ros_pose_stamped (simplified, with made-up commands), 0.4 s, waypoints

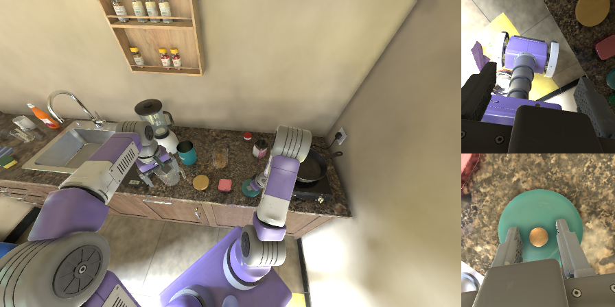R 282 -410 43, 37 2 -93, 4 -100 0, 42. L 428 -38 360, 0 0 -100, 0 -100 0, 94. Camera 30 -47 874, 49 -39 -78, -63 -78 0
right_pose: {position: {x: 0.2817, y: -0.4102, z: 0.0432}, orientation: {x: -0.981, y: -0.018, z: -0.191, w: 0.005}}
right_gripper: {position: 0.0423}
left_pose: {position: {x: 0.4285, y: -0.0382, z: 0.3597}, orientation: {x: 1.000, y: 0.000, z: 0.000, w: 0.000}}
left_gripper: {position: 0.0940}

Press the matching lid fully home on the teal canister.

right_pose: {position: {x: 0.2811, y: -0.4105, z: 0.0434}, orientation: {x: -0.981, y: -0.018, z: -0.191, w: 0.005}}
right_gripper: {position: 0.0022}
left_pose: {position: {x: 0.4279, y: -0.0381, z: 0.3598}, orientation: {x: 1.000, y: 0.000, z: 0.000, w: 0.000}}
